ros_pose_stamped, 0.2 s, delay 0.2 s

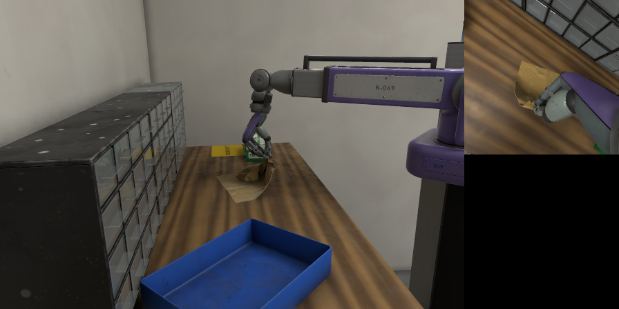R 242 -494 107, -23 46 -86, 60 -63 -50, 0, tips 16 40 123, 21 53 121, 5 50 124, -12 47 120, -28 50 106. Camera 1093 163 423, -70 -66 -28, -68 73 -3
pose: {position: {x: 0.2416, y: -0.4943, z: 0.1071}, orientation: {x: -0.902, y: -0.340, z: 0.030, w: 0.266}}
gripper: {position: 0.0000}
thumb: {thumb_x: 0.0157, thumb_y: 0.0398, thumb_z: 0.1231}
index: {index_x: 0.0209, index_y: 0.0533, index_z: 0.1206}
middle: {middle_x: 0.0047, middle_y: 0.0502, middle_z: 0.1241}
ring: {ring_x: -0.0125, ring_y: 0.0473, ring_z: 0.1198}
little: {little_x: -0.0278, little_y: 0.0502, little_z: 0.1059}

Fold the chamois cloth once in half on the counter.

pose: {position: {x: 0.2620, y: -0.4672, z: 0.1032}, orientation: {x: -0.892, y: -0.362, z: 0.031, w: 0.268}}
thumb: {thumb_x: 0.0175, thumb_y: 0.0587, thumb_z: 0.1151}
index: {index_x: 0.0204, index_y: 0.0454, index_z: 0.1174}
middle: {middle_x: 0.0049, middle_y: 0.0426, middle_z: 0.1203}
ring: {ring_x: -0.0125, ring_y: 0.0472, ring_z: 0.1198}
little: {little_x: -0.0276, little_y: 0.0509, little_z: 0.1062}
